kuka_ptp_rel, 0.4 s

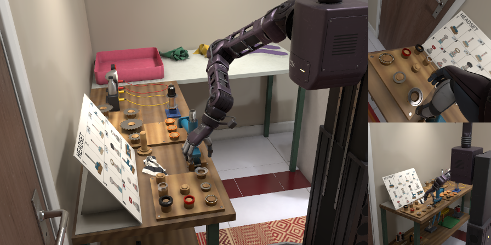R joints 48 47 -95 119 12 -63 78, 391 -94 888, -4 0 -100, 97 25 -4, 58, tips 13 4 104, 18 74 105, 3 75 105, -10 75 102, -23 76 91. Torso joints 798. Base. Camera 611 913 1557, -15 -88 -46, -98 19 -4

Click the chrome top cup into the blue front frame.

PTP_REL {A1 -1.42, A2 -0.69, A3 -0.08, A4 -0.30, A5 -2.86, A6 -0.43, A7 1.04}
GRIP(57.7)
